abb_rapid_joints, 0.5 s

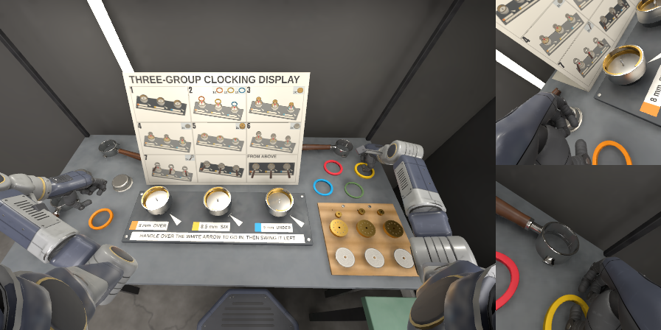R joints 51 47 -51 48 38 -46 -5, 612 -459 -10, 0 -1 -100, 98 -19 0, 10, tips 17 29 106, 17 65 108, 6 43 75, -10 40 66, -21 39 60. L joints 43 32 17 80 30 -107 -79, 412 471 79, 0 -1 -100, -86 52 0, 10, tips 17 -29 107, 18 -65 108, 6 -43 74, -10 -40 66, -22 -39 59. Torso joints 665. Base. Head 0 53. Camera 108 0 660, 60 0 -80, 0 -100 0
T_ROB_R: MoveAbsJ [50.8,47.3,-51.4,48.1,38.3,-46.4,-5.4], vmax, fine, tool0;
T_ROB_R: g_MoveTo 9.9;
T_ROB_R: Set_thumb [17.4,29.2,106.2];
T_ROB_R: Set_index [17.4,64.9,108.0];
T_ROB_R: Set_middle [6.2,43.3,74.6];
T_ROB_R: Set_ring [-9.8,40.4,66.1];
T_ROB_R: Set_little [-20.9,39.1,59.6];
T_ROB_L: MoveAbsJ [42.7,32.0,17.2,79.9,29.7,-107.4,-78.5], vmax, fine, tool0;
T_ROB_L: g_MoveTo 9.6;
T_ROB_L: Set_thumb [17.4,-29.3,106.8];
T_ROB_L: Set_index [17.7,-64.7,107.7];
T_ROB_L: Set_middle [6.4,-43.2,74.3];
T_ROB_L: Set_ring [-9.8,-40.4,66.0];
T_ROB_L: Set_little [-21.7,-38.9,59.2];
Set_torso [665.2];
Set_base [0.0,0.0,0.0];
Set_head [0.0,53.0];

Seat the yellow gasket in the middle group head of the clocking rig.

T_ROB_R: MoveAbsJ [50.9,47.3,-51.4,48.3,38.2,-46.5,-5.3], vmax, fine, tool0;
T_ROB_R: g_MoveTo 2.5;
T_ROB_R: Set_thumb [17.4,33.7,106.2];
T_ROB_R: Set_index [18.4,57.9,108.2];
T_ROB_R: Set_middle [6.8,43.5,74.3];
T_ROB_R: Set_ring [-9.9,40.7,65.9];
T_ROB_R: Set_little [-20.6,39.1,59.5];
T_ROB_L: g_MoveTo 9.8;
T_ROB_L: Set_thumb [18.1,-29.0,106.9];
T_ROB_L: Set_index [17.3,-65.0,107.9];
T_ROB_L: Set_middle [6.3,-43.1,74.4];
T_ROB_L: Set_ring [-9.8,-40.0,65.5];
T_ROB_L: Set_little [-21.5,-38.9,59.2];
Set_base [0.1,-0.1,0.0];
